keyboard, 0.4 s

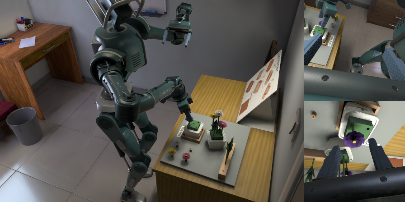R 127 859 963, 35 93 3, -8 0 100, 50. L 80 617 1252, -32 54 -78, -93 -1 37, 110. Base. Camera 1026, -4 62 78, 100 6 0

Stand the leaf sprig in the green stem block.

R> d36 r39 s44 q10
